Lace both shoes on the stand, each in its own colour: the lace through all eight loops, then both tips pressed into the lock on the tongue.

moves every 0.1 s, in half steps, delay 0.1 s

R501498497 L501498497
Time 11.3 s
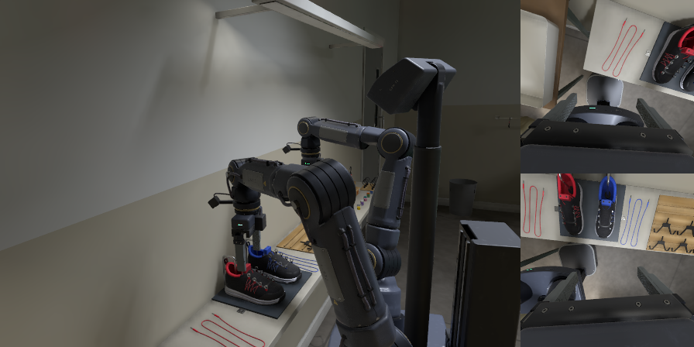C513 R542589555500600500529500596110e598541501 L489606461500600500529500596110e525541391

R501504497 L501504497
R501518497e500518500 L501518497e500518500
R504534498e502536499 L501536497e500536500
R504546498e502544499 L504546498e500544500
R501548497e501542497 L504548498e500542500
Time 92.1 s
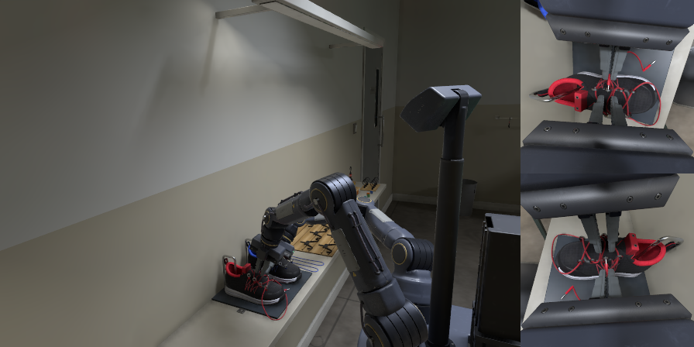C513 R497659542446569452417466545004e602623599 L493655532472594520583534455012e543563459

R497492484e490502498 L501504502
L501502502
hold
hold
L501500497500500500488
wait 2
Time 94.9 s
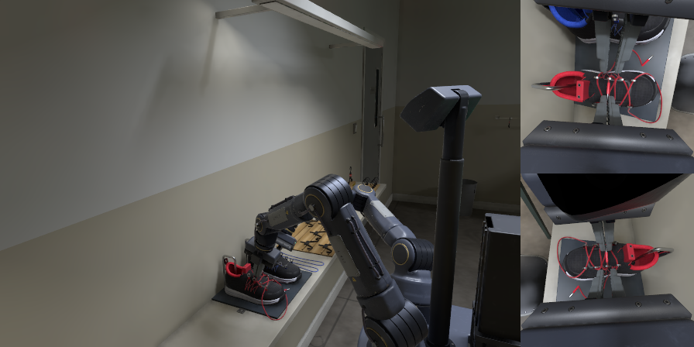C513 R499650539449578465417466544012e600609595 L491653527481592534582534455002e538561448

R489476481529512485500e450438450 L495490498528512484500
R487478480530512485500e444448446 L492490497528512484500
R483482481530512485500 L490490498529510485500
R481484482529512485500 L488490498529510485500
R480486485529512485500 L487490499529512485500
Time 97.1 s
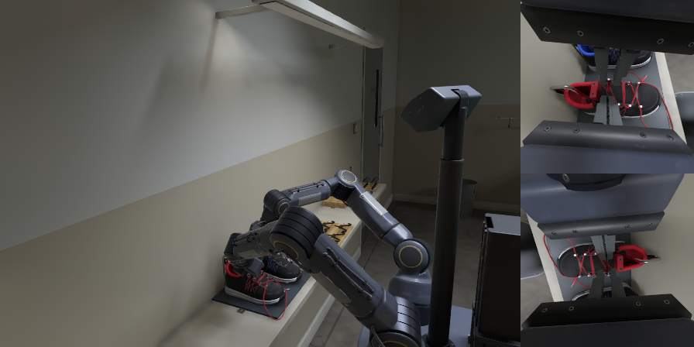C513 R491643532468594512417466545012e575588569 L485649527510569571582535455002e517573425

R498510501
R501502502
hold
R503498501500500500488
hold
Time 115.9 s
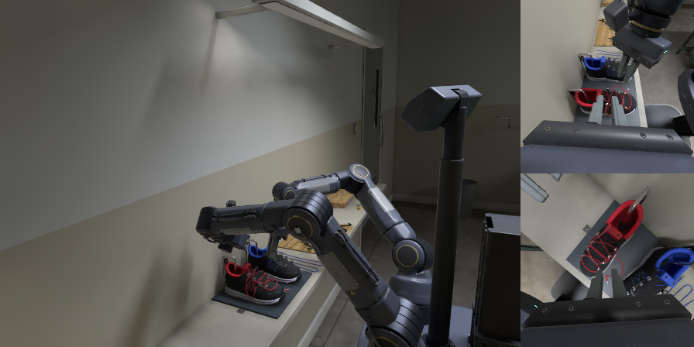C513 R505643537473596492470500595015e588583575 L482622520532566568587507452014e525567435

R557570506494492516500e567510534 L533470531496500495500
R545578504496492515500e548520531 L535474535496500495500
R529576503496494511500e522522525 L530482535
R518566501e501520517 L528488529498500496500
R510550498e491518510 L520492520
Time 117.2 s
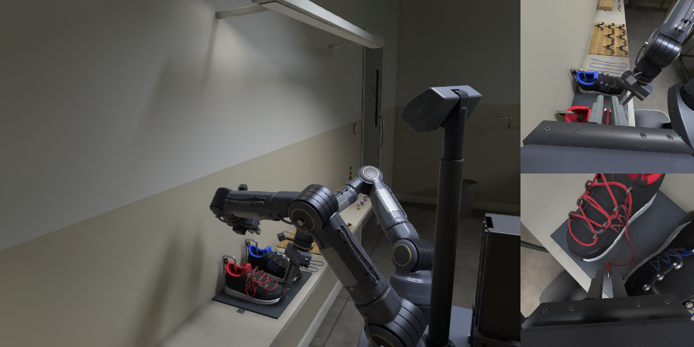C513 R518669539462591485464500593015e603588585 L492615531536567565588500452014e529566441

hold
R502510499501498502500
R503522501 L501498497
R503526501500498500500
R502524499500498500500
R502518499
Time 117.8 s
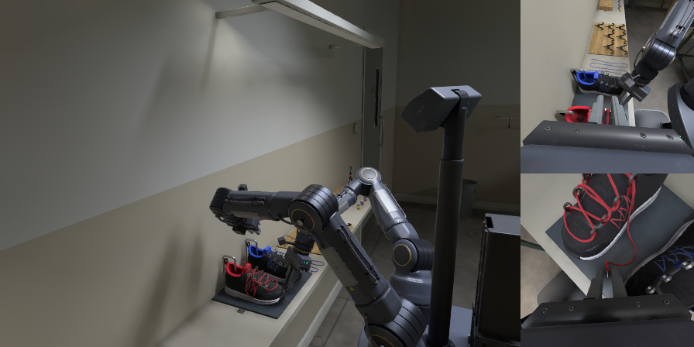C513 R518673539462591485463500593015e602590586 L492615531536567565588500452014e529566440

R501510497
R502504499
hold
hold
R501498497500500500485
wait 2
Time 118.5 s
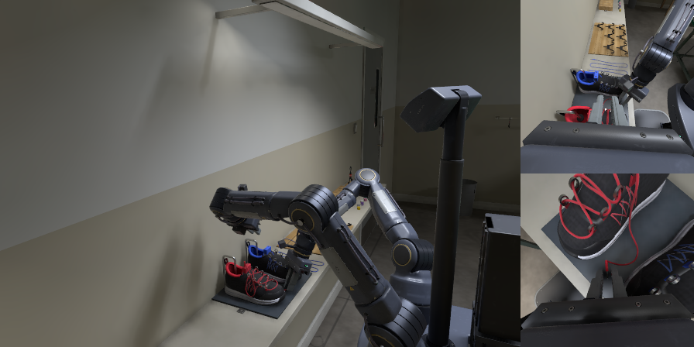C513 R518676539462591485462500593015e601591586 L492615531536567565588500452014e529566440

R502500499
hold
hold
R502496499
R502476499 L504502500
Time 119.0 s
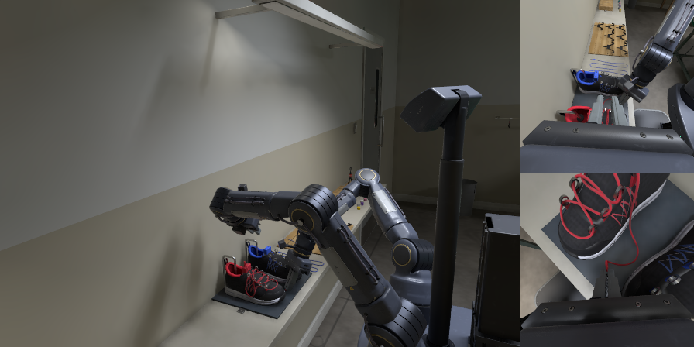C513 R518676539462591485462500593002e601591586 L492615531536567565588500452014e529566440

R500452500 L506504504
R496424500e519480494 L508506509
R491406500e521480493 L510510513
R487408501495494504500 L510512513
R486428502490486511500 L509510511
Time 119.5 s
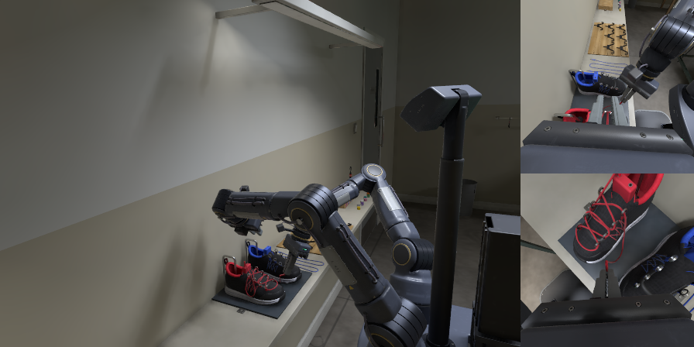C513 R516658540462591484462500593002e606586584 L493617534536567565588500452014e528565442

R485442505486480517500 L507506510
R486454504483476521500 L506506508
R486460502481474521500 L506506508500498500500
R483462501481476521500 L507504506
R481464502479476522500e500578539 L507504506
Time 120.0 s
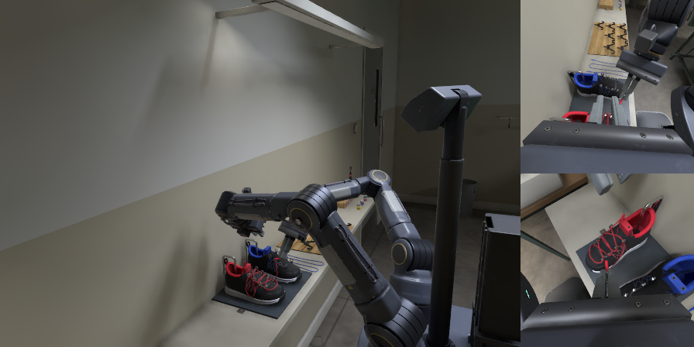C513 R512644541453580462443505582002e612593590 L495620537535567565588500452014e528566443

R479468502481476521500 L507506506
R477470503481474521500 L505506507
R477470503481474521500 L504504505
R476470504481476521500 L505504507
R475472502481476521500 L507506506
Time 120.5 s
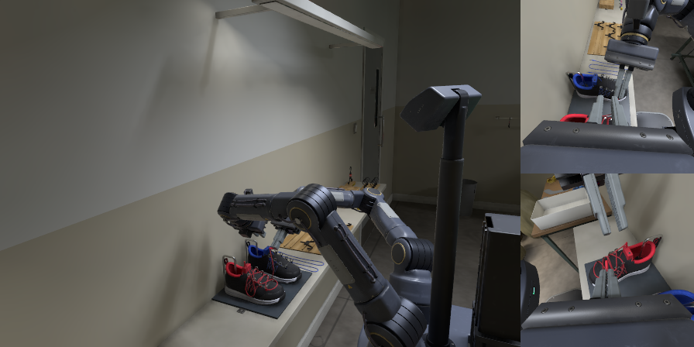C513 R506636542450560438425506565002e610614599 L496621539535567565588500453014e528566444

R472476501481476521500 L507506506
R472478501483476521500 L507504506
R478484501487482516500 L504502505
R487490499491490510500 L503502501
hold
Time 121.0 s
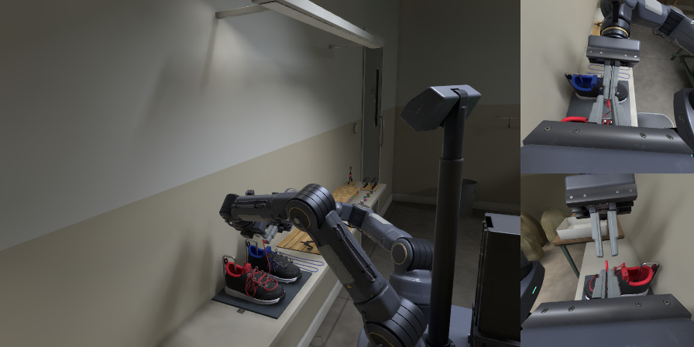C513 R499630543456542421413500549002e599630599 L497623541535567565588500453014e528566445

hold
hold
hold
hold
R499498498
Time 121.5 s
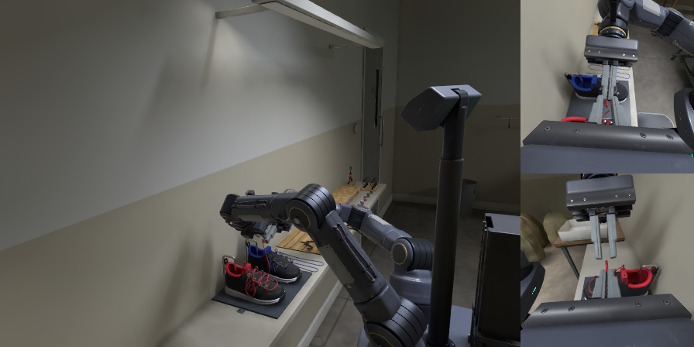C513 R499630543456540420412500548002e598631599 L497623541535567565588500453014e528566445

hold
R501498497500498500500
hold
hold
hold
L502512499502502499500
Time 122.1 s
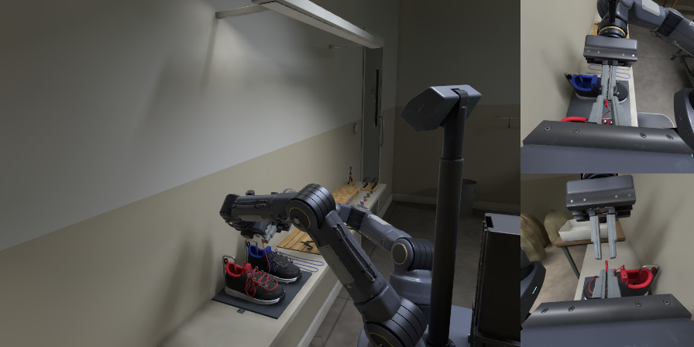C513 R499630543457540419412500547002e598631599 L497623541535567565588500453014e528566445

L503526501503502497500
L502524499
L499514494
R501498497
hold
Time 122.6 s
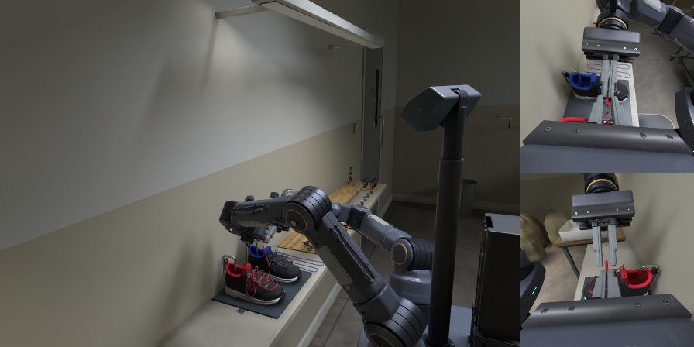C513 R498630543457540419412500547002e598631599 L497628541537566566588499452014e526568446

hold
L502498499501500502486
hold
hold
hold
hold
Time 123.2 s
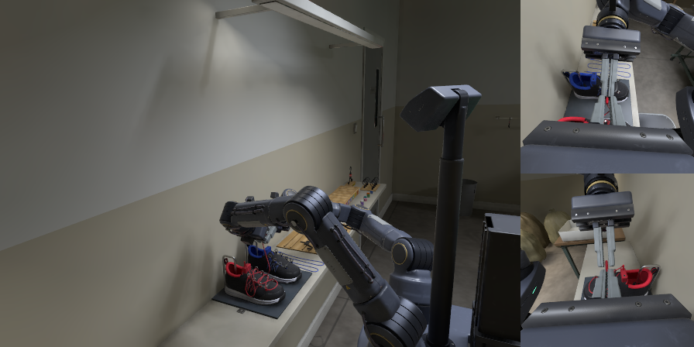C513 R498630543457540419412500547002e598631599 L497628541536566566588500452005e526568446

hold
R501498497500500500510
hold
hold
hold
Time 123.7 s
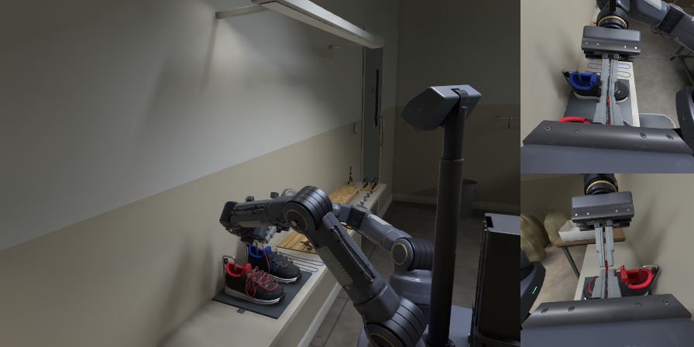C513 R498630543457540419412500547010e598631599 L497628541536566566588500452004e526568446

R503498501
R509496511
R517496523503500501518 L500500496
R520500531506500499500e515498504 L493502490499498498500
R518506531511500500500e517496504 L487504484496496500500
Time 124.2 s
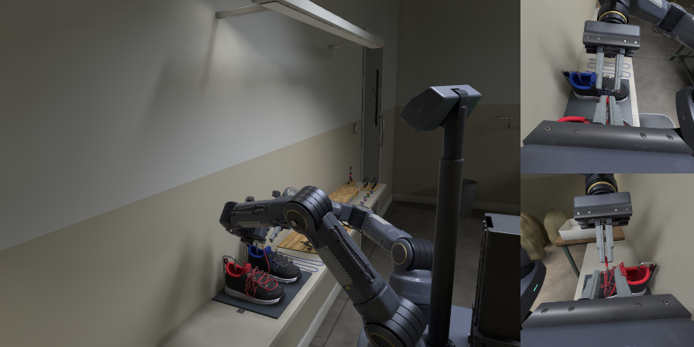C513 R501630547456541420412499547030e600631599 L497628541536566566588500452004e526568446

R513508525511502500500e510492502 L485504485487488501500
R507506517508502499500 L489502490479480502500
R505504511508500499500 L492502492475476502500
R504506509509500500500 L492506492475476502500
R501506508507500501500 L491506493475476502500
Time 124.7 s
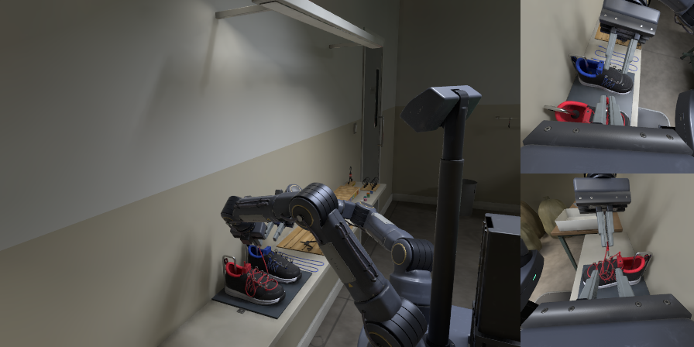C513 R503632553456548424412496548030e603629600 L493629538526576559594494466004e530566447

R501506506506500499500 L491506493475476502500
R499506503508500499500 L491508495472476501500e523498538
R498506501509502500500 L489510496472476501500e521502543
R496506500507502501500 L489510496475476502500
R493506499506500499500 L489510496475476502500
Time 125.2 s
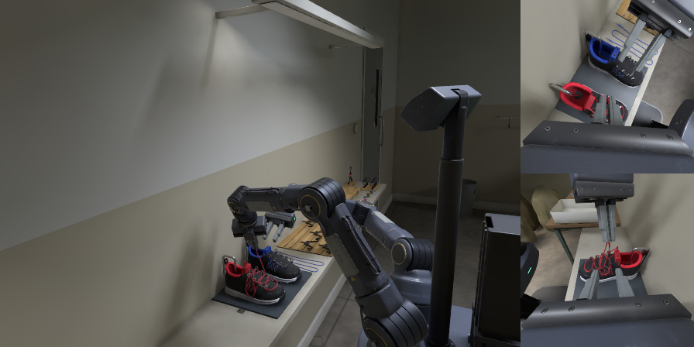C513 R503634555456553428413492548030e603627600 L490632537513589543599490491004e536565455

R491506495508500499500 L489510496475476502500
R491508493509500500500 L488512498475476502500
R490508491509500500500 L488514498475476502500
R487508490508500499500 L488514498475476502500
R486508488506502499500 L489514500475476502500
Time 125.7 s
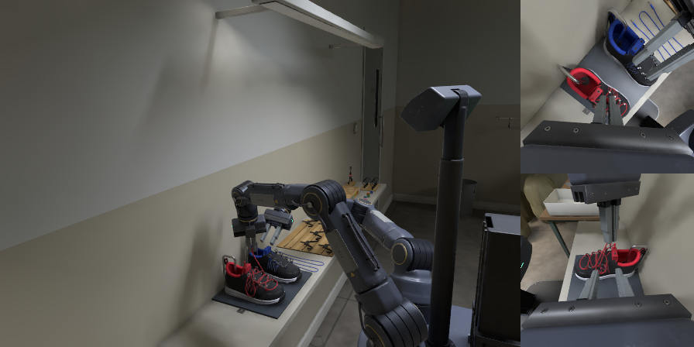C513 R500636554456558432413489547030e601625599 L487636537504597522598493516004e539568466

R486508487507502501500 L489516500475476502500
R486506487507500501500 L489516500477478501500
R486506487506500499500 L489514500480482500500
R486506487506500499500 L491512500487490501500
R487504486 L493510499494496501500
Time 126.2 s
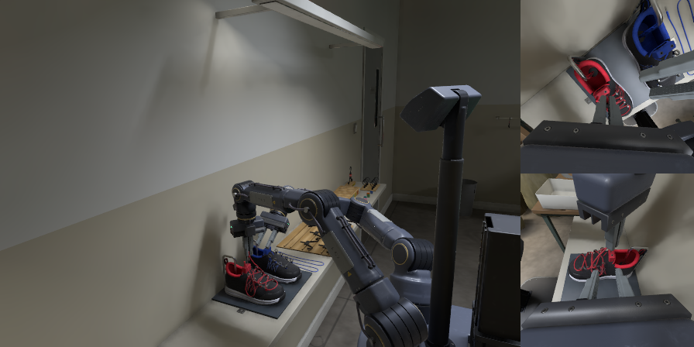C513 R495639551456562436413487547030e597623598 L484640538500600501593500536004e538578479

R493500490503500501500 L497504497
hold
hold
L499502498
R501500497 L499506498
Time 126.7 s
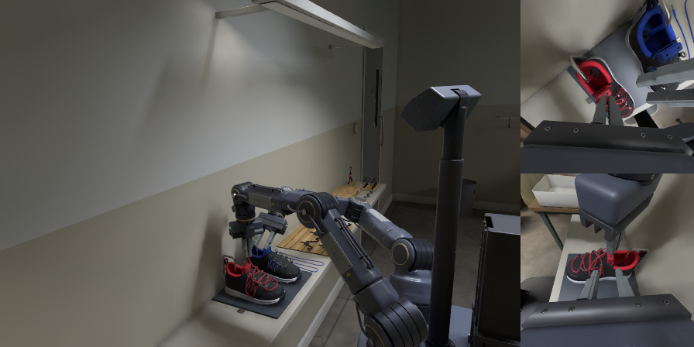C513 R494639550455563437413485547030e595622597 L483641538500600500593500536004e537580481

L501510497
L501510497
L501510497
L501512497
L501514497
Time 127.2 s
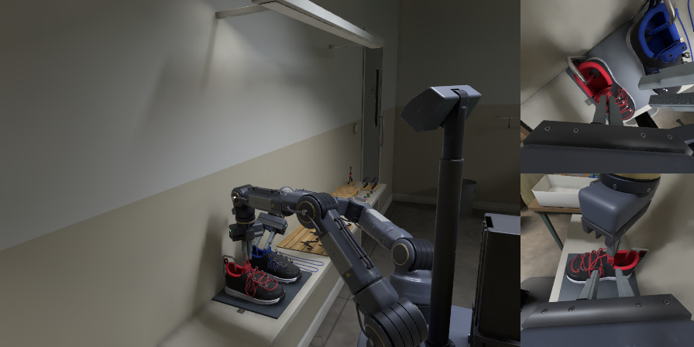C513 R494639550455563437413486547030e595622597 L483644538500600500593500536004e537580481

L501516497
L501514497
L501518497
L501520497
L501516497
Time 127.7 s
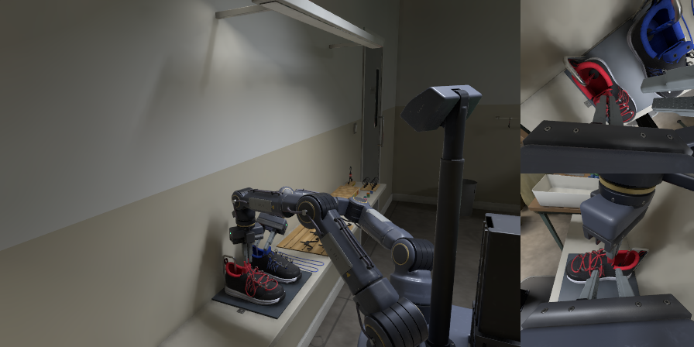C513 R494639550455563437413486547030e595622597 L483646538500600500593500536004e537581481

hold
hold
L501508497
L501504497
L501500497
L501498497500500500510
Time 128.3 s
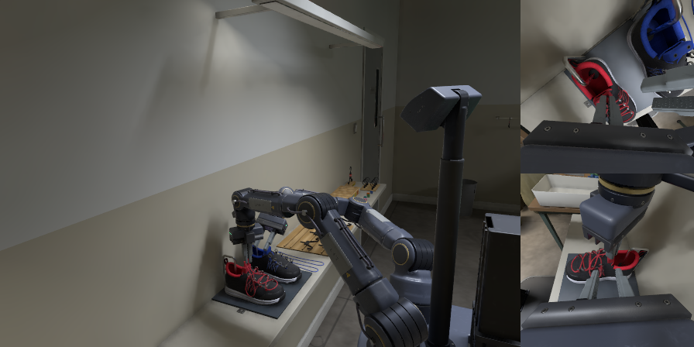C513 R494639550456563437413486547030e595622597 L483646538500600500593500536004e537581481

L501498497500500500506
hold
hold
hold
hold
L501496497
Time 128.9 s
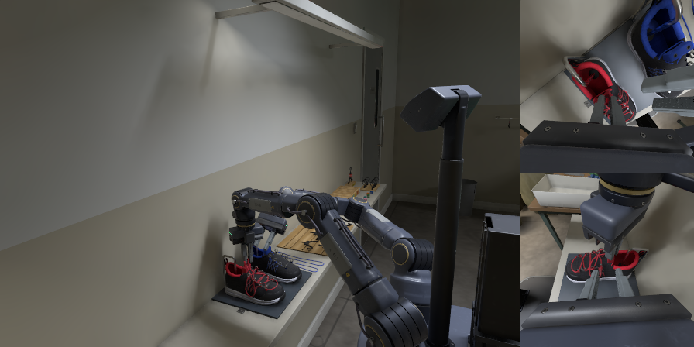C513 R494639550455563437413486547030e595622597 L483646538500600500593500536010e537581481

L501490497
L501482497
L500470496
R501496497501502497486 L500462496503500501506
R503484497505512491500e498474494 L502462495
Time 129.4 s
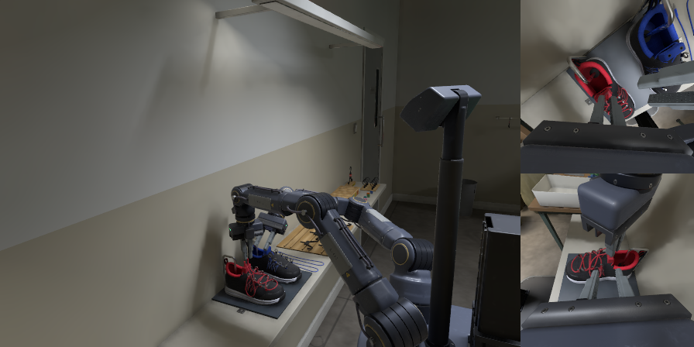C513 R494639550456563437413486547030e595622597 L483642538500600500593500536010e537580481

R506470498511520484500e500450489 L503462492503502501500
R510464498513522479500 L504464485503502501500
R513466499513524479500 L504468479503502501500
R518470501511524480500 L505470472503502501500
R522472501511524480500 L507472466503504501500
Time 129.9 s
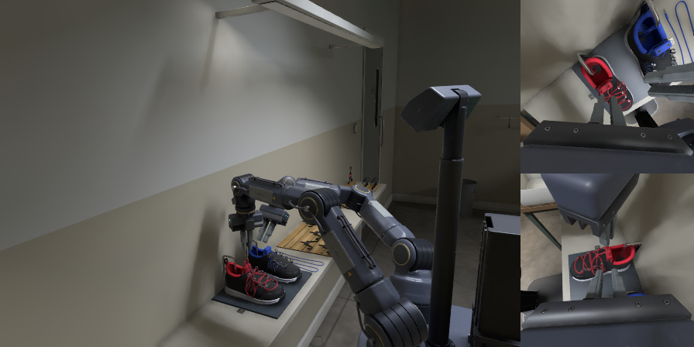C513 R496632551456576452422494562016e596609594 L483632535499600502594500535010e538576477

R527472501513524479500 L509472459503504501500
R530474500513524479500 L508474453503502501500e518468466
R534476503512524477500 L509476446504502500500e522466460
R539478505512522477500 L511478441503502501500
R544480505513522479500 L511480434503502501500
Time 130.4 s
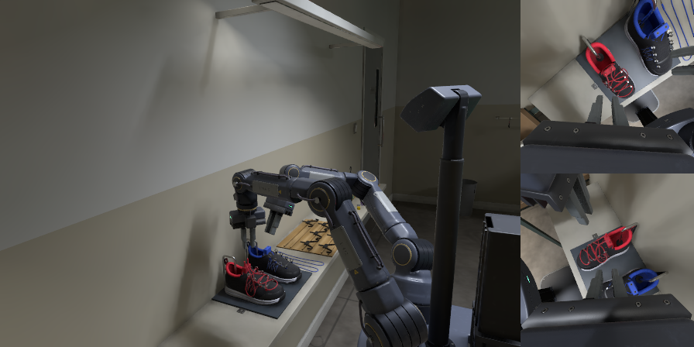C513 R504625552464588470437501578016e599593587 L485626523498600506595500533016e543567467

R548482505511524480500 L513480429503504501500
R554484505513524479500 L513482420503504501500
R557486506513524479500e520468480 L514484416503502501500
R560490507511522480500 L514488411503502501500
R561492511511522480500 L517490408503502501500
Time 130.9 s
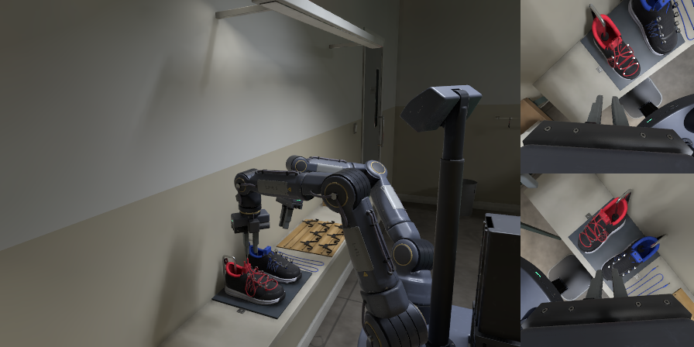C513 R518621554477596487457502590016e605582581 L488621503497600508595500530016e549558449

R558492508509520481500 L517490414
R550494505509516485500 L512492427500502500500
R535496505506512489500 L509496450500502500500
R521498504 L506498469
R512498502501502497500 L504498485500500500500
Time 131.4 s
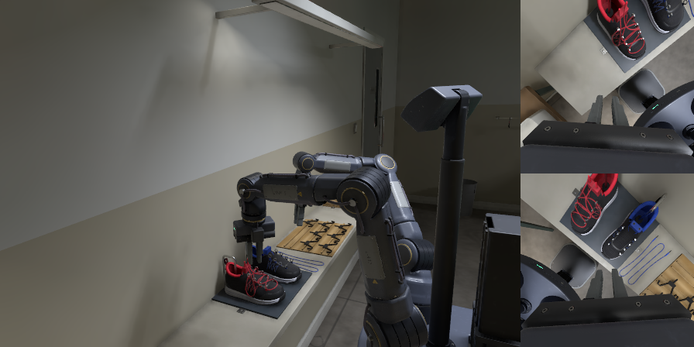C513 R530620556489599497471500596016e611575576 L491620484497599510596500529016e554554430

hold
hold
hold
hold
B500494500
B500484500
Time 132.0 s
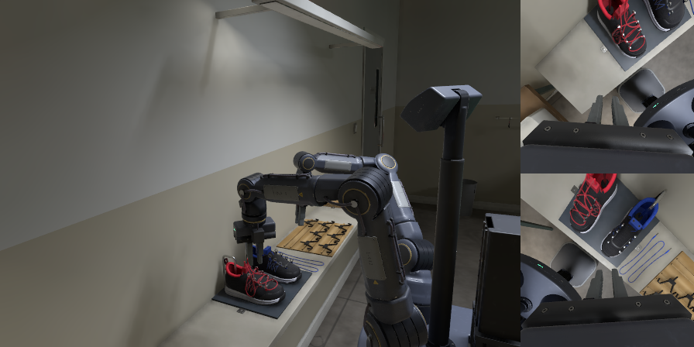C513 R531620556490599497471500596016e612574575 L492620483497599510596500529016e554553428

B500472500
R504500505 L504498505 B501461500
B501452500
B501444500
B501439500
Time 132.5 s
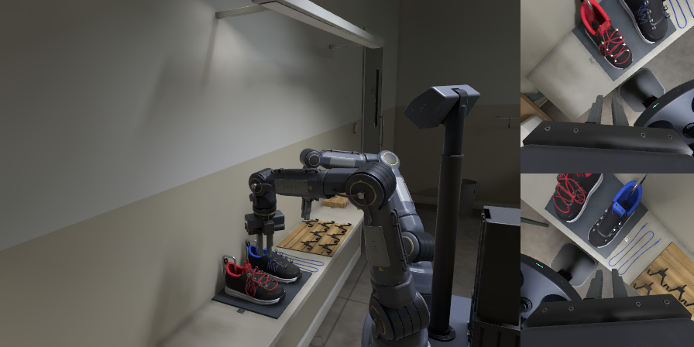C513 R540620573490599497471500596016e620575590 L500620500497599510596500529016e562554443

B501435500
R503500503 B500436500
B500437500
B501439500
B501444500
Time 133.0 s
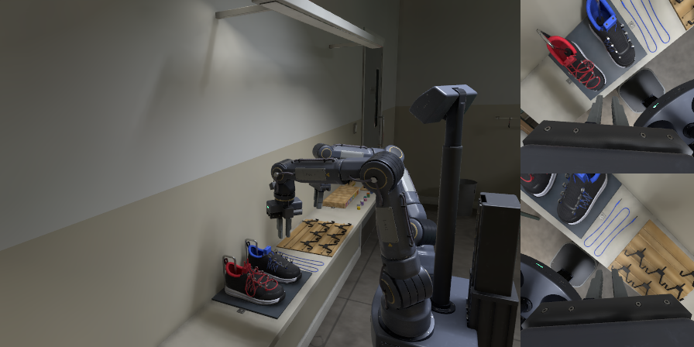C513 R556620604490599497471500596016e636575621 L517620532497599510596500529016e578554474

B501451500
B501459500
B500470499
B500481500
hold
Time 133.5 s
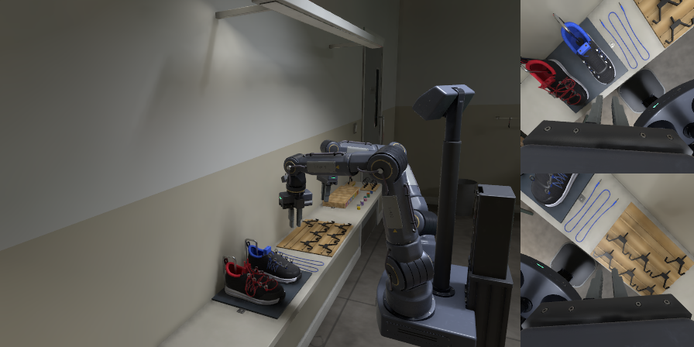C513 R567620625490599497471500596016e647575643 L527620552497599510596500528016e589554496

hold
hold
hold
hold
hold
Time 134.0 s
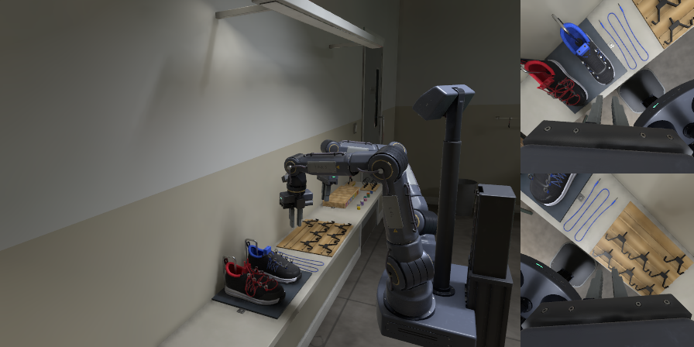C513 R567620625490599497471500596016e648575644 L527620552497599510596500529016e590554497

hold
hold
R503498501500504500540 L500502520503496501500
R505498507501510502540 L500506546503490503500
R509498511501516502540 L498512571504486505500
R510498513501520502540 L496516591507482506500
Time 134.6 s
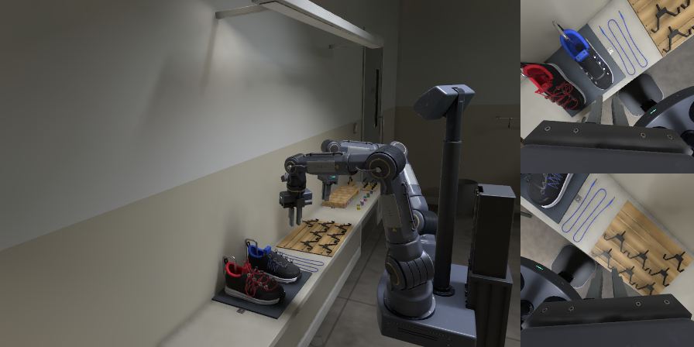C513 R567620626489599498476500597016e649574644 L527621559495599511594501533016e590554500

R511498515500524504540 L492522597509478505500
R512498517500524504529 L492526597509476507500
R512496517501526502500 L490530594509476507500
R512496517501526502500 L489536594509476507500
R512496517502528504500 L484542590510476509500
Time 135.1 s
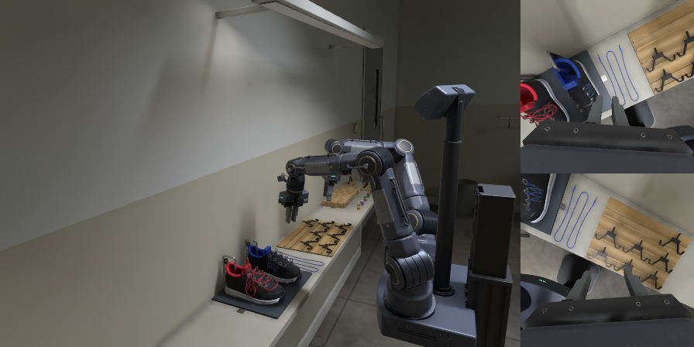C513 R570619631486599501499499600060e655571641 L525628585487598516585503552016e587557519

R512498519502528504500e519492489 L485548587510474509500e503530577
R512498519502528504500e518494490 L482552580512472508500e503534577
R513496520500530504500 L481560578512472508500
R513496520500532504500 L477566569511472510500
R512496519502532504500 L474572561511472510500
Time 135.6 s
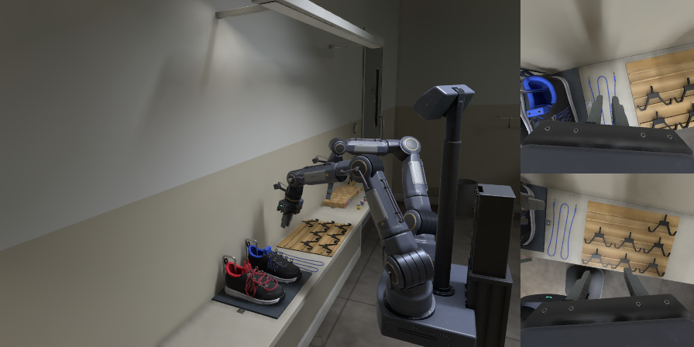C513 R573619637484599505526499596060e660568637 L520643609475595521569502572016e587566540

R512496519502532504500 L471580549512472508500
R512496519501530502500 L471582539509476507500
R512496517499528503500 L473578529506486504500
R510496513500522504500 L476566521
R508498508501516502500 L482548510
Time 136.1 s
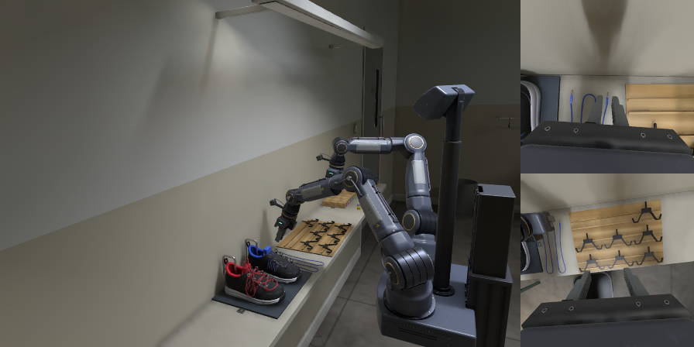C513 R576619643483598510552500585060e664564632 L513665621466592521554500584016e585580556

R505498502503510501500 L491528504
R503498501 L496512500
R502498499500500500500
hold
hold
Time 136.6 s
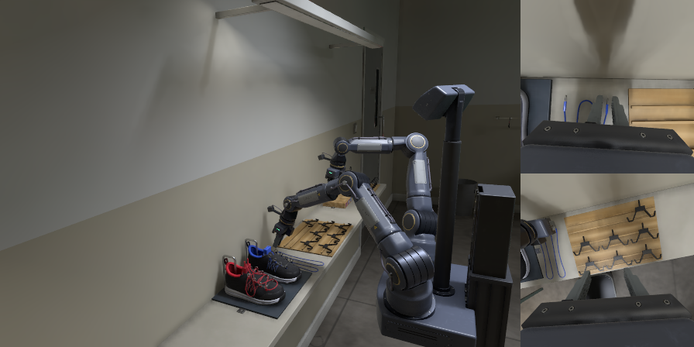C513 R577618644483598512557500582060e665563630 L511670622466591522554500584016e582585559

L502510499
L503522501501500502500
L500530500
L500526500
L501520497
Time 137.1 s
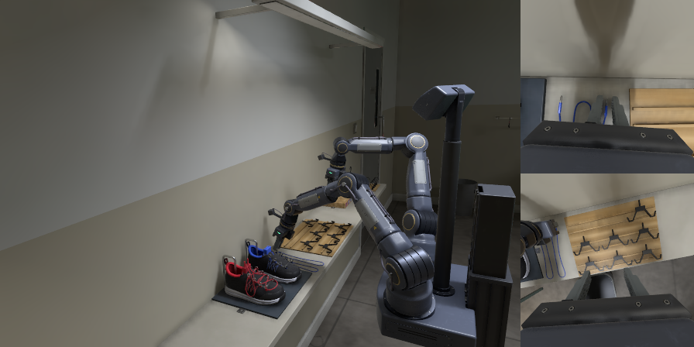C513 R577618644483598512557500582060e665563630 L511675623465591522554500584016e582586561

L501510497
L500504496
hold
L501500497500498500484
hold
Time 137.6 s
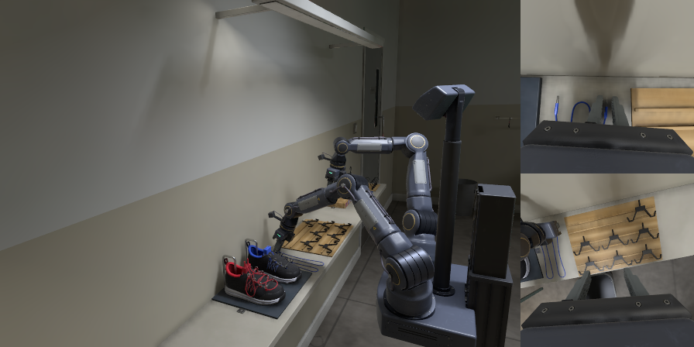C513 R577618644483598512557500582060e665563630 L511677623465591522554500584016e581588561

hold
hold
hold
hold
L498496496
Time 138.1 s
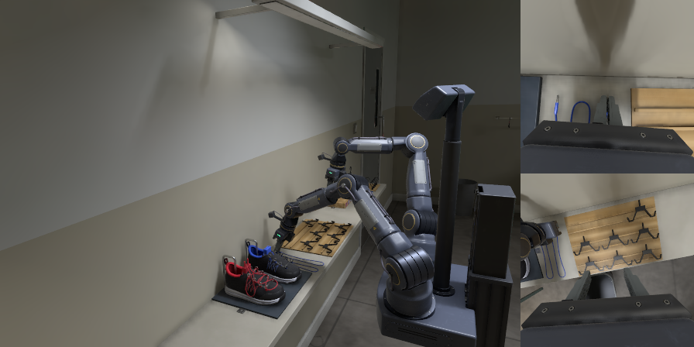C513 R577618644483598512557500582060e665564630 L511677623465591522553500585002e582588562

L500484496
L501466497
L503450497
L502432495503502503500
L506414493508504508500
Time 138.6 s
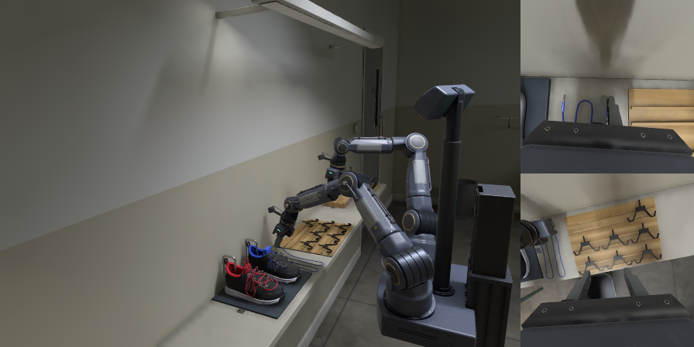C513 R577618644483598512557500582060e665563630 L511670623465591522553500585002e582585560

L508404488511504515500e538448466
L507396486515506520500e545444459
L511394484518506521500
L512396482517506519500
L511396480517506519500
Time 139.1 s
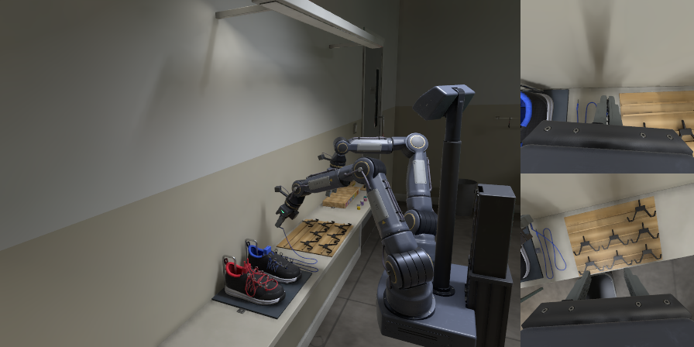C513 R577618644483598512557500582060e665564630 L513643620453581536558498582002e592570549

L511398480517506519500
R500498496 L515396478518506521500
R497498493501500502500 L516396476517506519500
R488496481502496506500 L516396476517506519500
R473492464505490511500e498500501 L514398477517504519500
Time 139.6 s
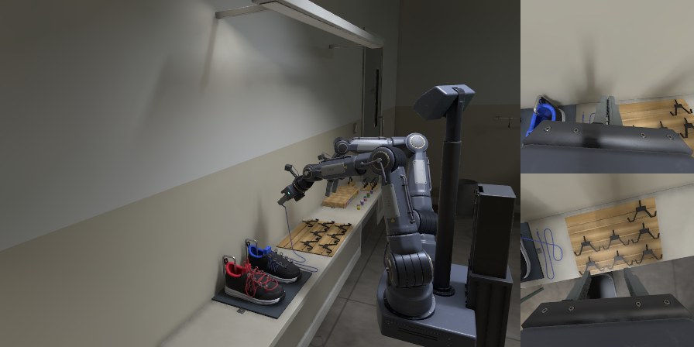C513 R576618643482598512557500582060e665564630 L517615614443565551563495577002e602558531

R464488452506486515500e498500501 L514394477517504519500
R464490452505486517500e496498500 L514396477514506518500
R462490453505486517500 L516398476514506518500
R462490453505486517500 L516396476517506519500
R462490453507486517500 L516394478517506519500
